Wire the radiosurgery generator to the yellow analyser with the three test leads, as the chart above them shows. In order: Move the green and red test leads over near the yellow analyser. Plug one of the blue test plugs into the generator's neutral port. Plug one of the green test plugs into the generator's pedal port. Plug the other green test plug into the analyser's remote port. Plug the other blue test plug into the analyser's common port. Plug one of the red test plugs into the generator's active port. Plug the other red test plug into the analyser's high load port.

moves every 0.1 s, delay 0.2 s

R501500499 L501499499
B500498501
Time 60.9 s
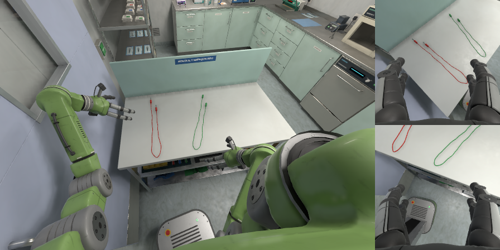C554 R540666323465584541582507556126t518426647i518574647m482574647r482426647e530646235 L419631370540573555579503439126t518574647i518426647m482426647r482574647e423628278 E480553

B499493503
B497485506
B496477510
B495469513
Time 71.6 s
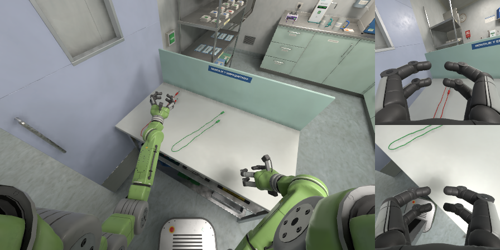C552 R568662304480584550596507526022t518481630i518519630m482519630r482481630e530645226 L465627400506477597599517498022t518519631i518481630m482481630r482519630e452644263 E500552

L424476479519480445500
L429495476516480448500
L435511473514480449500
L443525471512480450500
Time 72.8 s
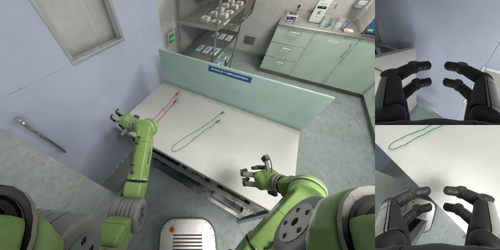C552 R568662304480584550596507526022t518481630i518519630m482519630r482481630e530645226 L412653371428548550445416502022t518519631i518481630m482481630r482519630e452639264 E500552

L523514499511489466500
L523510500509490469500
L523506500508491472500
L522503499506492476500
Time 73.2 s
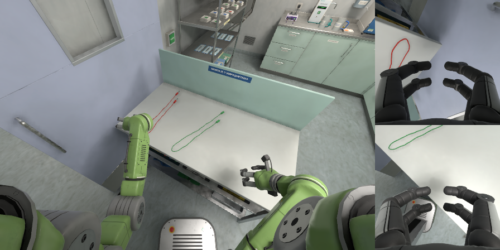C552 R568662304480584551596507526022t518481630i518519630m482519630r482481630e531645226 L420660371448569550415451480022t518519631i518481630m482481630r482519630e451639265 E500552

L519501499505494479500
L517500499504495482500
L514499499503496486500
L511498499502497489500
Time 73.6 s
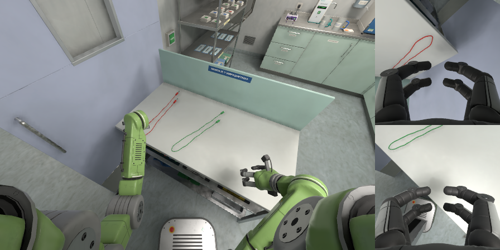C552 R568662304480584550596507526022t518481630i518519630m482519630r482481630e530645226 L430662371468579552407485467022t518519631i518481630m482481630r482519630e450639265 E500552

L507498499501498492500
L504499499
L501499499500499499500
hold
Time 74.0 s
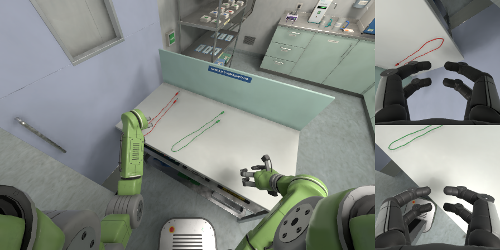C552 R568662304480584550596507526022t518481630i518519630m482519630r482481630e530645226 L435662371478582553407500462022t518519631i518481630m482481630r482519630e450639266 E500552

hold
R500497499 L500497498
hold
R497498501501499501500
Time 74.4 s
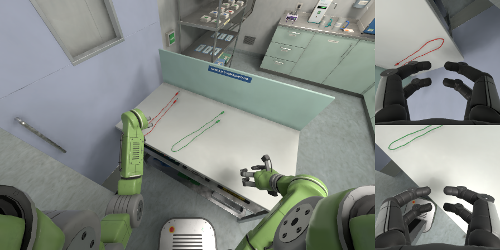C552 R568661304480584551596507526022t518481630i518519630m482519630r482481630e531645226 L435662371478582553408500462022t518519631i518481630m482481630r482519630e450639266 E500552

R493497506503497502500
R489495511505495503500
R484493515507494504500
R478491519508492506500e506499498
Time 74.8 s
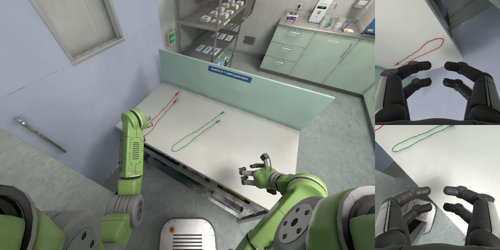C552 R566660306477582552595508529022t518481630i518519630m482519630r482481630e531645226 L435661370478582553408500462022t518519631i518481630m482481630r482519630e450639266 E500552

R473488522510490507500e507498498
R468484523512489509500e508499499
R463480524514488511500e509499499
R458477525515487512500e510499499
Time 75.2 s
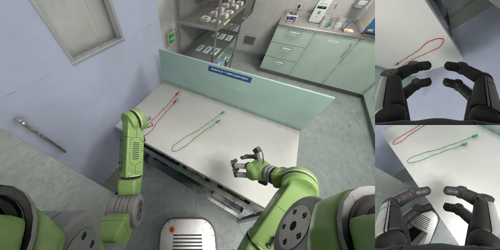C552 R555656315464573558590512542022t518481630i518519630m482519630r482481630e534645226 L435661370478582553408500462022t518519631i518481630m482481630r482519630e450639266 E500552

R454473525516487514500e511499500
R451468523517487516500e512499501
R449464520517487518500e512498502
R447461517516488519500e512498503
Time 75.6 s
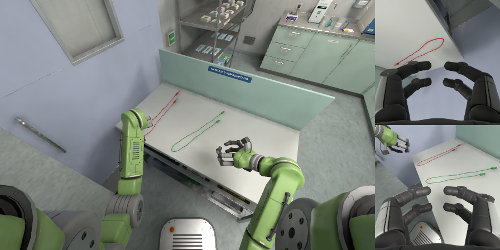C552 R536645327441551562578516561022t518481630i518519630m482519630r482481630e539645226 L435661370478582553408500462022t518519631i518481630m482481630r482519630e450639266 E500552

R447459514516489521500e512498504
R448457511515491523500e512498505
R450460509511493523500e512497505
R452471505505495522500e511495502
